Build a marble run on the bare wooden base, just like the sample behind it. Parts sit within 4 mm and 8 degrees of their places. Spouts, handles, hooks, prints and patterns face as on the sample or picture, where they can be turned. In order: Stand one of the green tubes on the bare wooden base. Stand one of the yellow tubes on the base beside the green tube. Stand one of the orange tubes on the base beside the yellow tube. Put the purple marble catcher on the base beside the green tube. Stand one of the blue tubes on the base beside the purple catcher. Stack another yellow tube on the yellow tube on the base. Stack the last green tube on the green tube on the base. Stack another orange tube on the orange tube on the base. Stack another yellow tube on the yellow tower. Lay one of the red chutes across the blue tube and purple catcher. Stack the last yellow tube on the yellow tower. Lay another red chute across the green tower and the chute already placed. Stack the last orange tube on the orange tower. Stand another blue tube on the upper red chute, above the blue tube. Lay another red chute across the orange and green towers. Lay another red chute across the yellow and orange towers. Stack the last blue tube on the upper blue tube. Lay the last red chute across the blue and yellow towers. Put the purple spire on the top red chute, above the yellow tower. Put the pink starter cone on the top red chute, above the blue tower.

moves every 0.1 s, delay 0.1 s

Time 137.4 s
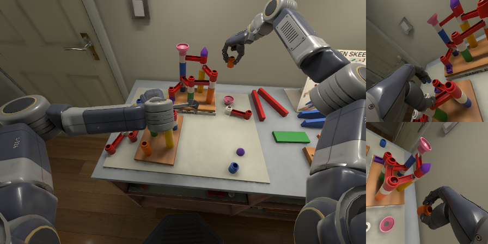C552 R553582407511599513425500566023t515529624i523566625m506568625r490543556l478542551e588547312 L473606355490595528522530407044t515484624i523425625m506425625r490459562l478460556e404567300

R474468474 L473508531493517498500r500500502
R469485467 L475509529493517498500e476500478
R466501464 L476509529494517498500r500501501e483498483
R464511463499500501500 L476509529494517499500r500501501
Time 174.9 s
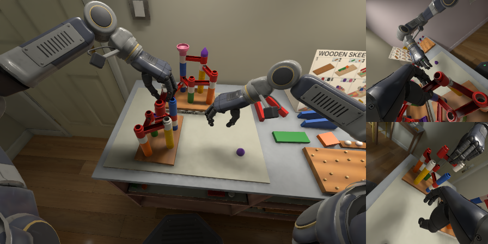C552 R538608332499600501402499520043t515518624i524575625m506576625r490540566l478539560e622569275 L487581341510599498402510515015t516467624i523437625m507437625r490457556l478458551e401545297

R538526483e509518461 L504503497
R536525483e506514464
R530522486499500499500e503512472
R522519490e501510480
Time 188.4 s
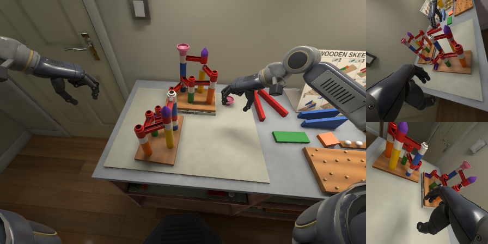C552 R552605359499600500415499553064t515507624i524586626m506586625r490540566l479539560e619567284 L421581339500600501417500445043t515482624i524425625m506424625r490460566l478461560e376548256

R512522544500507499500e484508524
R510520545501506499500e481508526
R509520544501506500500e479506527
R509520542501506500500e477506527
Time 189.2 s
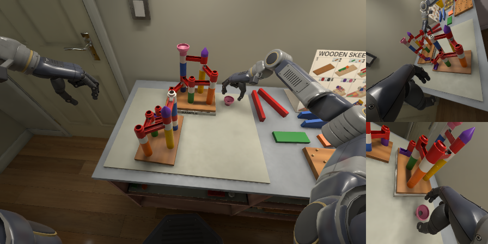C552 R560623393500600500424500565064t515507624i524586626m506586625r490540566l479539560e601572303 L421581339500600501417500445043t515482624i524425625m506424625r490460566l478461560e376548255

R501508507501501499500
R501504502
R500501500
hold
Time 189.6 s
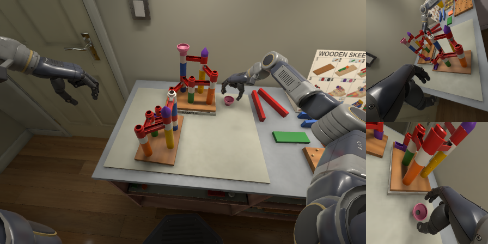C552 R560626396501600500425500566064t515507624i524586626m506586625r490540566l479539560e599573305 L421581339500600501417500445043t515482624i524425625m506424625r490460566l478461560e376548255

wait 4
R500499499
R499499499
hold
hold
hold
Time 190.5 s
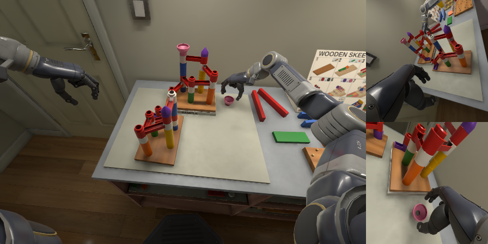C552 R560626396501600500425500566064t515507624i524586626m506586625r490540566l479539560e599573305 L421581339500600501417500445043t515482624i524425625m506424625r490460566l478461560e376548255

R500502498500500501500
R499507498
R500513499
R500515499t500503500i500498499m500498500
R500512499t500507500i500498500r500500499
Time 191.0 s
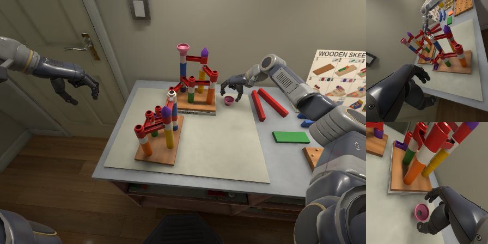C552 R560630396500600500425500566064t515507624i524586626m506586625r490540566l479539560e598576305 L421581339500600501417500445043t515482624i524425625m506424625r490460566l478461560e376548255

R500507499t500502500r500500499
R500503499r501500500
Rr500500501
hold
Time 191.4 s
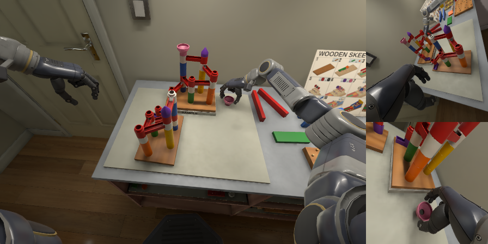C552 R560633396500600500425500566059t515510624i524584626m506584625r490540566l479539560e597577305 L421581339500600501417500445043t515482624i524425625m506424625r490460566l478461560e376548255

Rt500502500i500497500m500497500
Rt500507500i500498500r500500499
Rt500502500i500498500
Rt500507500i500497500m500497500l500500499
Rt500501500l500501500
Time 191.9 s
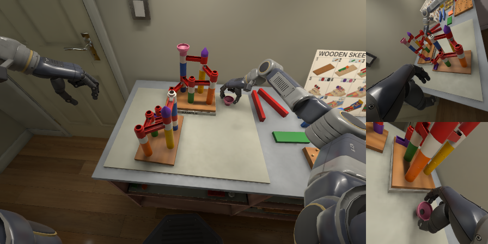C552 R560633396500600500425500566053t515514624i524582626m506581625r490540566l479539560e597577305 L421581339500600501417500445043t515482624i524425625m506424625r490460566l478461560e376548255

Rt500504500
Rt500509499i500496499m500496499r500501498l500501498
Rt501512499i499495499m500495499r500500497
Rt501511499m500494499r500500497l501500497
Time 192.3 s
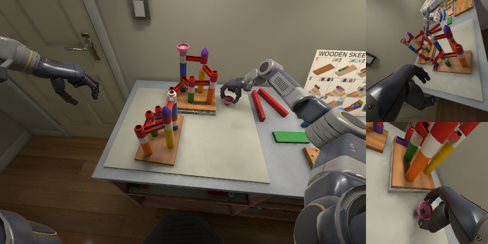C552 R560633396500600500425500566047t515517624i524579625m506580625r490541565l478540558e597577305 L421581339500600501417500445043t515482624i524425625m506424625r490460566l478461560e376548255

Rt501517497i499492499m500491498r500500497l501501498
R500497498t501520496i499490499m500489498r500500497l501501498
R500488498t502527493i499486498m500486497r500500497l500500498
R501476499t502528492r500500497l500500498e503486501
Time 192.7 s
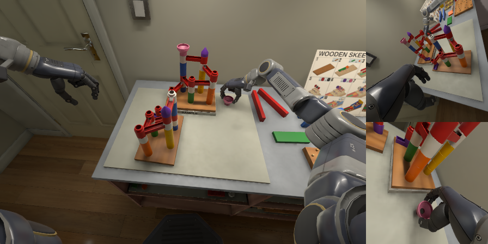C552 R560632395500600500425500566045t515518624i524578625m506579625r490540561l479541555e598577305 L421581339500600501417500445043t515482624i524425625m506424625r490460566l478461560e376548255

R501462499t502531491i499484497m500483496l500500498e503479504
R500453498r500501497l500501498e503476503
R499448498l500501498e501473505
R498447497l500501498e500471504
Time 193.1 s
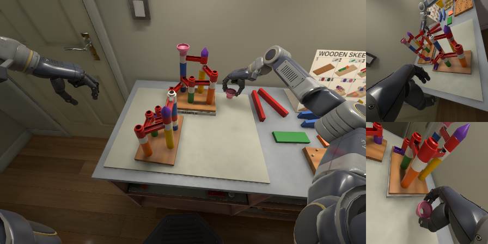C552 R560615395500600500425500566044t515519624i525578625m506579625r490541558l478541553e600566305 L421581339500600501417500445043t515482624i524425625m506424625r490460566l478461560e376549255

R495446496r499501499
R492447494
R487449491499501500500
R482452488r500502499
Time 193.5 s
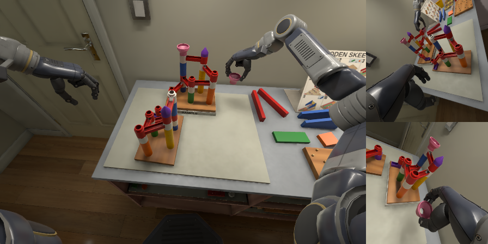C552 R557592394500600500425500566044t515519624i525578625m506579625r490542556l478542551e600555306 L421581339500600501417500445043t515482624i524425625m506424625r490460566l478461560e376548255

R474459483500500500500e498477499
R467468478e500479497
R462479474e500485497
R457487472e499490498
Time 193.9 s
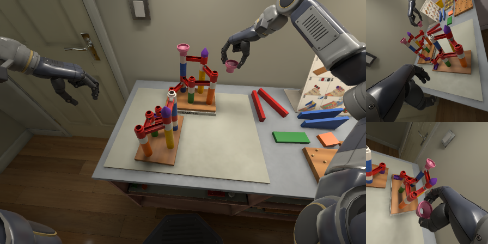C552 R545576386500600500425500567044t515519624i525578625m506579625r490543556l478542551e600546304 L421582339500600501417500445043t515482624i524425625m506424625r490460566l478461560e376549255

R456492472e497490500
R456493472
R456493471
R455492471e487500510
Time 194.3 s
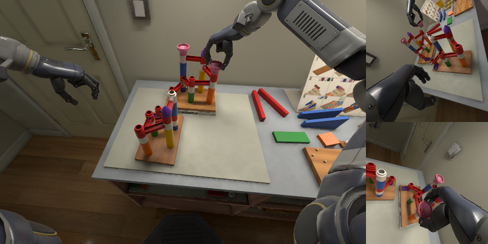C552 R526572374500600500425500567044t515519624i525578625m506579625r490543556l478542551e598541305 L421581339500600501417500445043t515482624i524425625m506424625r490460566l478461560e376548255

R455492471e485500511
R456493472e482492510
R458493473e481488509
R461495474e480488508
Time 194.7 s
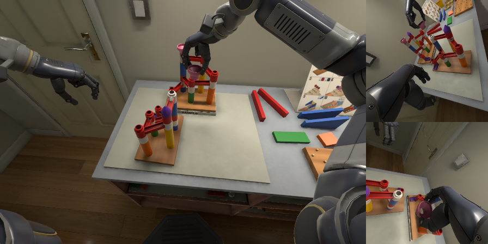C552 R506569361500600500425500566044t515519624i525578625m506579625r490543556l478542551e591539309 L421581339500600501417500445043t515482624i524425625m506424625r490460566l478461560e376548255

R467497477e482490507
R474500482e484493506
R483502488
R491504493
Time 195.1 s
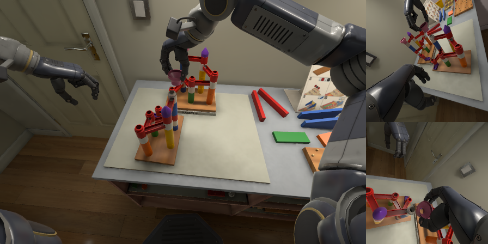C552 R492568353500600500425500566044t515519624i525578625m506579625r490543556l478542551e585535311 L421581339500600501417500445043t515482624i524425625m506424625r490460566l478461560e376548256

R497503496
R500501498
hold
hold
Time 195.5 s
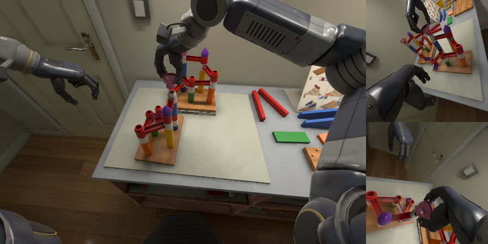C552 R491570352500600500425500566044t515519624i525578625m506579625r490543556l478542551e584535311 L421581339500600501417500445043t515482624i524425625m506424625r490460566l478461560e376548256

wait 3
R502499499
hold
R502500499
hold
hold
R501499499
hold
hold
R501504498501500499500
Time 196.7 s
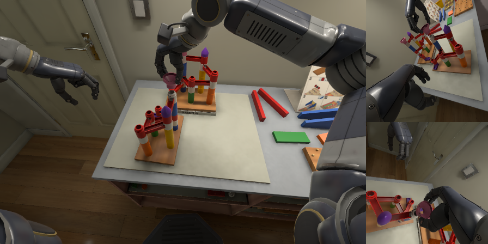C552 R491570352500600500425500566044t515519624i525578625m506579625r490543556l478542551e584535311 L421581339500600501417500445043t515482624i524425625m506424625r490460566l478461560e376548256

R501509497502500499500
R501511496502500499500
R501510497
R501509498
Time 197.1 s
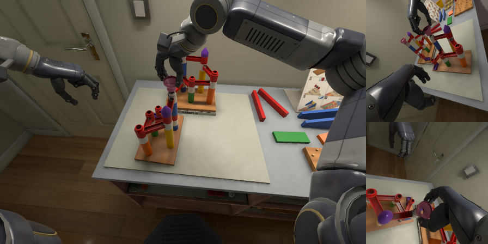C552 R491573351501600502425500567044t515519624i525578625m506579625r490543556l478542551e585536311 L421581339500600501417500445043t515482624i524425625m506424625r490460566l478461560e376548256

R501509499
R502509499t503531491i497484497m500483495
R502508499
R502507499
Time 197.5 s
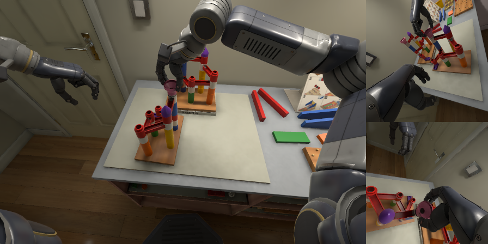C552 R491577351501600502425499567044t515519624i524578625m506579625r490543556l478542551e585538312 L421581339500600501417500445043t515482624i524425625m506424625r490460566l478461560e376548256

hold
hold
hold
hold
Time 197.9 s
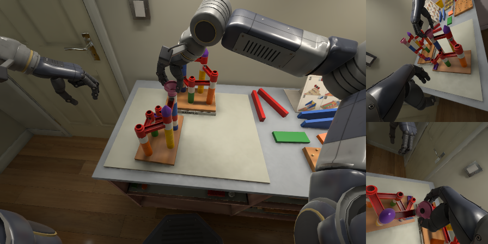C552 R491578351501600502425499567044t516519624i524578625m506578625r490543556l478542551e585539312 L421581339500600501417500445043t515482624i524425625m506424625r490460566l478461560e376548256

R502506498499500499500
R502508499e500500500
R502507499
hold
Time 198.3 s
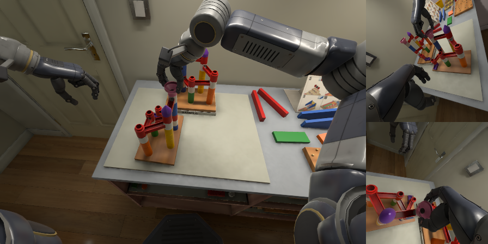C552 R491578351501600502425500566044t516519624i524578625m506578625r490543556l478542551e585538312 L421581339500600501417500445043t515482624i524425625m506424625r490460566l478461560e376548256

R502506499
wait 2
R502503499t501516497i499492499m500491498
R501501499500500500500t500499500i500499500m500499500
R501500499t500499500i500501500m500501500
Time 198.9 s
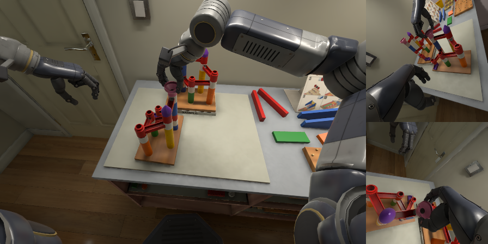C552 R491578351502600502425500567045t516518624i524578625m506578625r490543556l478542551e585538312 L421581339500600501417500445043t515482624i524425625m506424625r490460566l478461560e376548256

R501499498t500498500i500503500m500503500
R501498498t500498500i500504500m500504500
R502496498t500491500i500508500m500508500r500499502l500499501
R504489498t499491500i500507500r500496503l500500503
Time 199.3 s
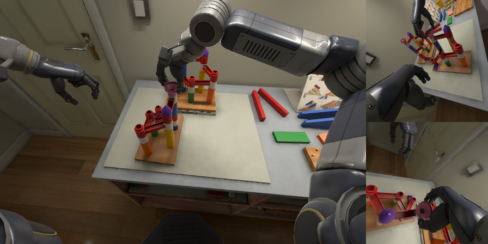C552 R491578351502600502425500566052t516515624i524581625m506582625r490543556l478542551e585538312 L421581339500600501417500445043t515482624i524425625m506424625r490460566l478461560e376548256

R510483497t499505500i500495500m500495500r500497510l501497508
R525485495t499506500i500494500m500491500e518505492
R540491492i500494500m500494500e529516488
R548497491499500501500t500504500i500495500m501495500l500500502e535518482
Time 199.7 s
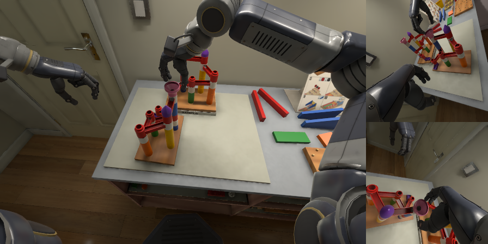C552 R499572350502600502425500567050t515515624i524580625m506579625r490540565l479539559e593540308 L422581339500600501417500445043t515482624i524425625m506424625r490460566l478461560e377548256

R549501491t501506499i500497500m500498500l500501500e536516477
R546506492499500501500t500502500i500498500m500498500l500500501e533515475
R541510492t500507499i500496500m500496499r500500499l500500499
R531515494499500500500t501516497i499491499m500491498r500500497l500500497
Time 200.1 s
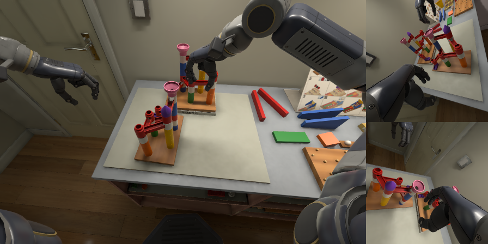C552 R518574347500600501425499567043t515519624i524577625m506576625r490540566l479539560e608547297 L421581339500600501417500445043t515482624i524425625m506424625r490460566l478461560e376548256

R520517495t500498500i500499500m500500501r500500501l501500500
R510515497i500503500m500503501r500500501
R504510499l500500502
R501506499
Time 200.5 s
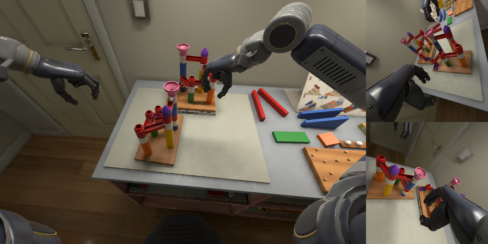C552 R526580345500600500425500567040t515520624i524575625m506575625r490540566l479539559e612553294 L421581339500600501417500445043t515482624i524425625m506424625r490460566l478461560e376548256

hold
hold
hold
hold
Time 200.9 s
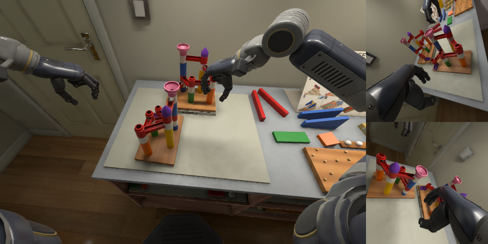C552 R526581345500600500425500567043t515518624i524576625m506575625r490540566l478539560e612553293 L421581339500600501417500445043t515482624i524425625m506424625r490460566l478461560e376548256

hold
hold
R500500499
hold
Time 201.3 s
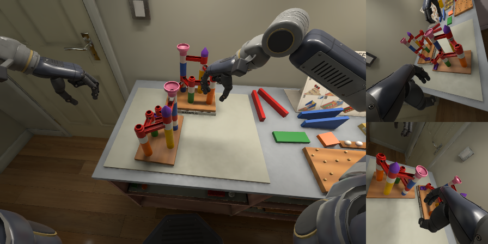C552 R526581345500600500425500567043t515518624i524576625m506575625r490540566l478539560e612553294 L421581339500600501417500445043t515482624i524425625m506424625r490460566l478461560e376548256

hold
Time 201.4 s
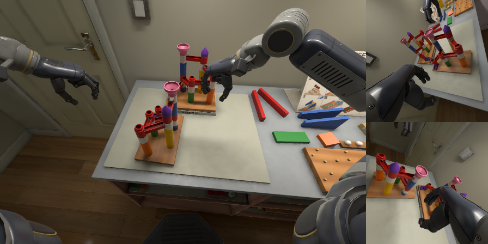C552 R526581346500600500425500567043t515518624i524576625m506575625r490540566l478539560e612553294 L421581339500600501417500445043t515482624i524425625m506424625r490460566l478461560e376548256

hold
hold
hold
hold
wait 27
done
